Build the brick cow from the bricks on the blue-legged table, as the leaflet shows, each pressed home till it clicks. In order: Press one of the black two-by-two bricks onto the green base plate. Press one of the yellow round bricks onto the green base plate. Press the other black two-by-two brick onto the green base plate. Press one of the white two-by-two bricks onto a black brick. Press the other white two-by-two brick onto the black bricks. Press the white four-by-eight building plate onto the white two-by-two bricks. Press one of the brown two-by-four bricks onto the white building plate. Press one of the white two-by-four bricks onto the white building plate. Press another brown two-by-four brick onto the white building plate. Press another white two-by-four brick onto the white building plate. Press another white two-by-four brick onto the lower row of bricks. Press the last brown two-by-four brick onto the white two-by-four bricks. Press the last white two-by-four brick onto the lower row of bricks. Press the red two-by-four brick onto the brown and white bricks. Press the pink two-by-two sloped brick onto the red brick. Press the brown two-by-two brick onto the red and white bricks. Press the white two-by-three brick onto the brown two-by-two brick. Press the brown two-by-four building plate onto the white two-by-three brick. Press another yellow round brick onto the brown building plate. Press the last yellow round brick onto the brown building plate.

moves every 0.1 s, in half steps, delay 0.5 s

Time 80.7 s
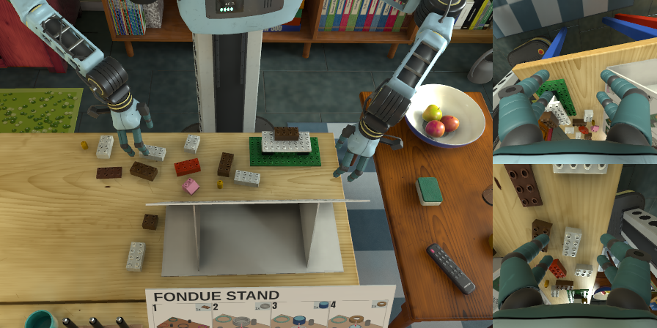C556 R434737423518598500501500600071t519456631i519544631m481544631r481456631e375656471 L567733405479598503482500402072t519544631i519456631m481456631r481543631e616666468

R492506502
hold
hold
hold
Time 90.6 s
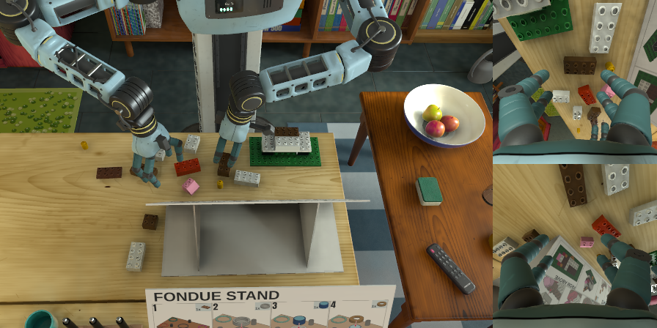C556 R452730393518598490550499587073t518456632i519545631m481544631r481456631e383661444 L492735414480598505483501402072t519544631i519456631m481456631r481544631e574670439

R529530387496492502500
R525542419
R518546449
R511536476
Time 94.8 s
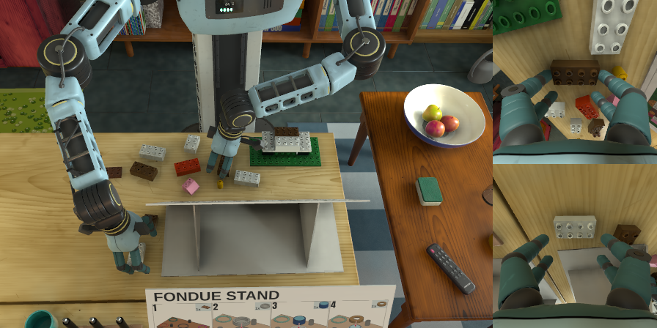C556 R447741347521598499506500600073t518456632i519545631m481544631r481456631e411668418 L488747413480598504481500402062t518539631i519461631m481465631r481534631e569675439

L569400531500484500500
L598406544500484500500
L614434551500482500500
L614464551502482500500
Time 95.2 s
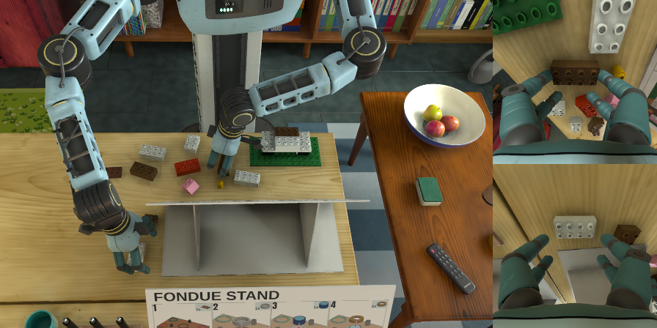C556 R447741347521598499506500600073t518456632i519545631m481544631r481456631e411668418 L488745413480598504481500402059t519538631i519462631m481473630r481526630e569675439

L588502542502484500500
L557526528502486498500
L529532515502490498500
L512524507
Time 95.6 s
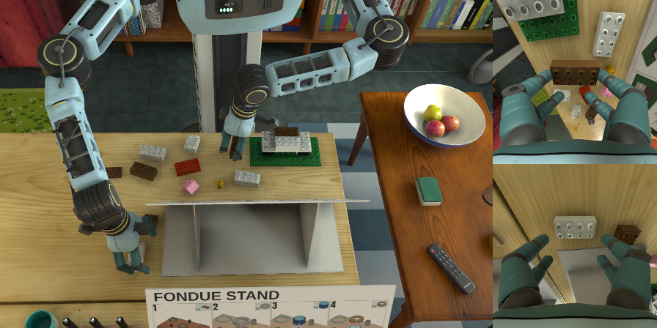C556 R447741347521598499506500600073t518456632i519545631m481544631r481456631e411668418 L498730417479598502489499401059t519537631i519462631m481475630r481524629e582667441

hold
hold
L502500504
Le498494498
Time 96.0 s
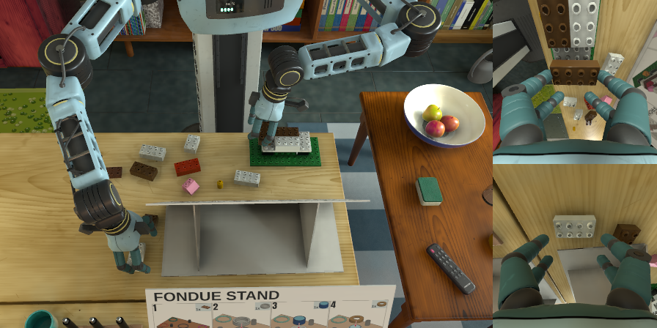C556 R447740347521598499506500600073t518456632i519545631m481544631r481456631e411668418 L514728424479598499499499400059t519537631i519462631m481475630r481524629e597665449

hold
hold
hold
L502502502t500484498i499526495m500513497r500488497
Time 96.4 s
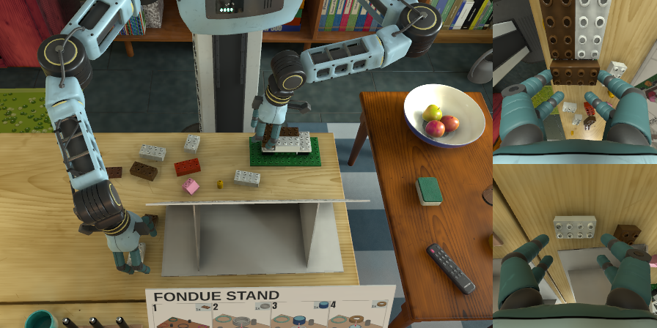C556 R447741347521598499506500600073t518456632i519545631m481544631r481456631e411668418 L515731425479598500502500400059t519537631i519462631m481475630r481524629e598667449

Lt500472493i499542485m500528488r500472488
L502502502t500465488i499552476m500536480r500464480
Lt500465489m500527484r500473484
L500500502t500462487i499555473m500520488r500481488
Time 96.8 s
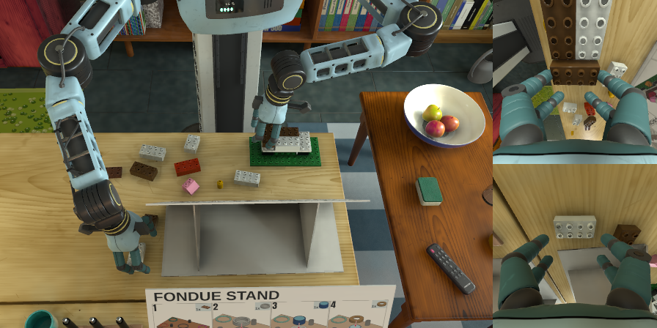C556 R447741347521598499506500600073t518456632i519545631m481544631r481456631e411668418 L515731425479598500501500400059t519537631i519462631m481475630r481524629e598666449

Lm500519489r500481489
hold
hold
L504502502
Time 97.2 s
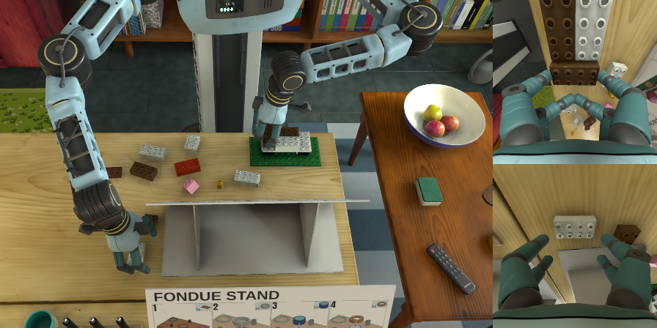C556 R447741347521598499506500600073t518456632i519545631m481544631r481456631e411668418 L515732425479598500501500400056t519535630i519463631m481494623r481505623e598666449

L508502500500498502500
L508504500
L504506502
L502508502500500500500
L502508502
L502510502
L500514502
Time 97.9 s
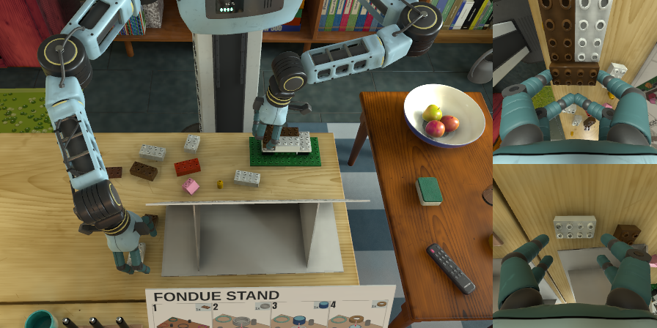C556 R447741347521598499506500600073t518456632i519545631m481544631r481456631e411668418 L516732425479598500502500400056t519535630i519463631m481494624r481504624e599666450

L500518502
L500522502
L502524502
L502524502
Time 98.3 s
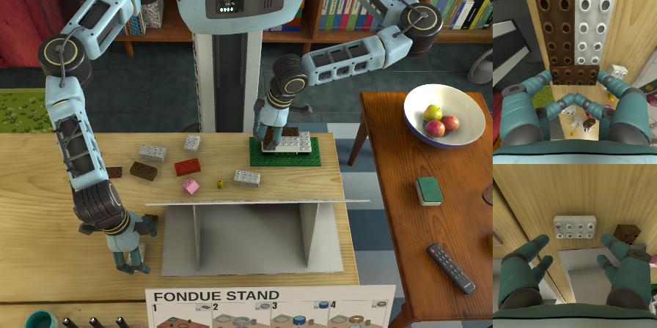C556 R447741347521598499506500600073t518456632i519545631m481544631r481456631e411668418 L516733425479598500502500400056t519535630i519463631m481494624r481504624e599667450

hold
hold
hold
R500514502 L502508504t500468490i500549480m500514492r500487492
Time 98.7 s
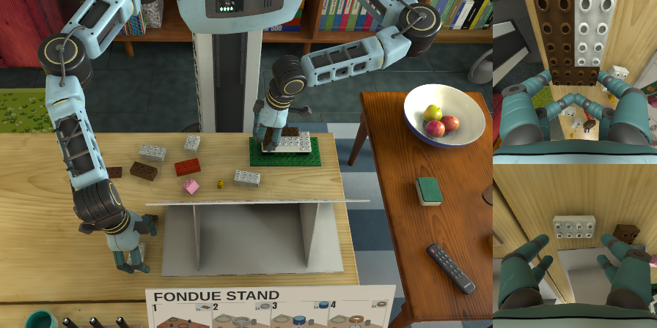C556 R447740347521598499506500600073t518456632i519545631m481544631r481456631e411668418 L516735425479598500502500400056t519535630i519463631m481494624r481504624e599667450

R500526502 L502500504t500478495i500535490m500507496r500493496
R500532502 L502500504t500492499i500512499m500503499r500498499
R500526502 L502500504t500501500i500499500m500499500r500501500
R500516504 Lt500503500i500497500m500497500r500503500
R500508504t500505500i500494500m500495500r500506500 Lt500505500i500496500m500496500r500504500
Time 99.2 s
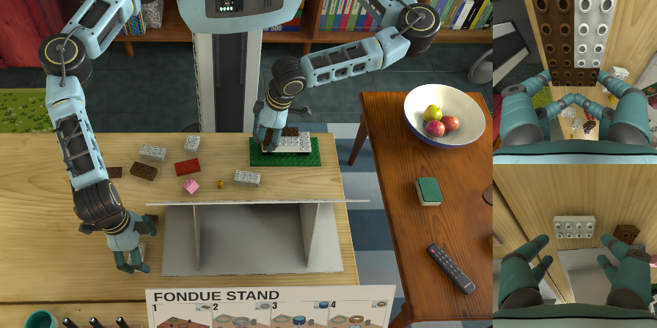C556 R447741347521598499506500600073t518456632i519545631m481544631r481456631e411668418 L516735424480598500502500400056t519535630i519463631m481494624r481504624e598668450

Rt500511500i500488500m500489500r500511500 Lt500513501i500487500m500472505r500529506
Rt500511500 Lt500514501i500489500m500469506r500532507
Rt500502500i500496500m500496500r500505500 Lt500506501i500495500m500472505r500529505
Rt500503499i500491499m500494499r500507499 Lt500496500i500504500m500483502r500518501
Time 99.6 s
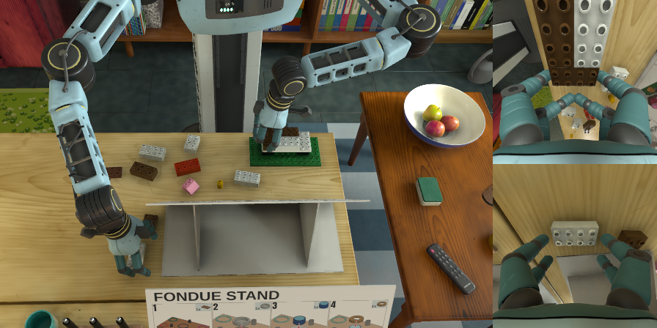C556 R447746347521598499506500600073t518456632i519545631m481544631r481456631e412670418 L516735424479598500502500400059t518536630i519461631m481493625r481506624e599668450

Rt500504499i500489499m500494499r500507499
Rt500508499i500487499m500491499r500509499 L500498502m500495500r500505500
R502490504t500509499m500492499r500508499 L500490502
R500474506t500510499 L504478500
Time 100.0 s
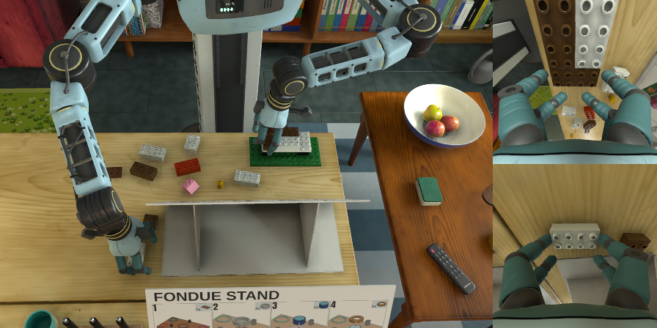C556 R447747347521598499506500600060t518462632i519539631m481536632r481464631e413671418 L516735425479598500502500400080t518548631i519452631m481474629r481525630e599668450

R497442514t500509499i500487498 L524456489r500501500
R489410528e453456520 L547438476
R484384545e435444535 L580438457
R479370561 L606452443
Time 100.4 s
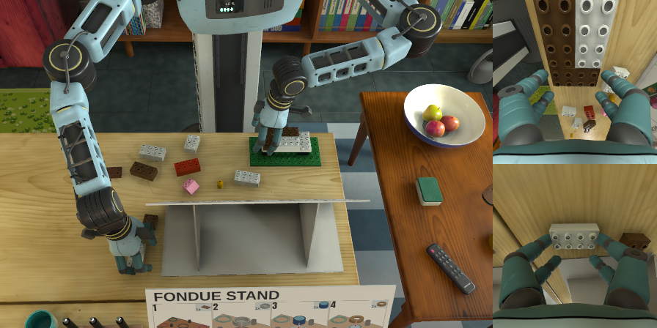C556 R447747347521598499506500600059t518462631i519537631m481530631r481471630e413671418 L516735425479598500502500400074t518545631i519455631m481458631r481542631e599668450

R477368571 L623468433
R479368579 L629480428
R500378586 L631488428
R524390595 L631494428t500494500i500505500m500506500r500494500
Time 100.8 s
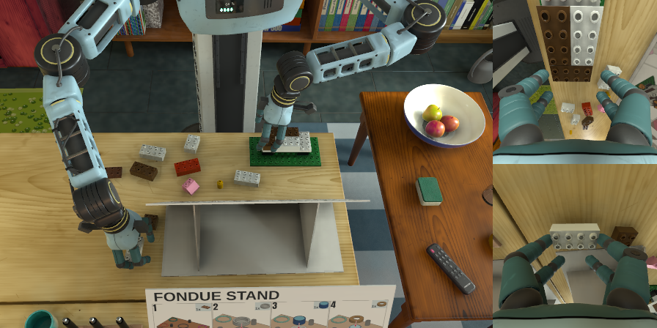C556 R446739348521598498506500600059t518463631i519538631m481525630r481476630e408667420 L519729423479598500502500400073t518544631i519455631m481457631r481543631e601665452

R560416600502498500500 L631498428t500488500i500511500m500512500r500488500
R590442598e496482506 L631502428t500488500i500511500m500512500r500488500
R614470591502496500500e513484485 L623508433t500489500i500512500m500511500r500489500
R628490583 L610512439t500495500i500505500m500505500r500495500
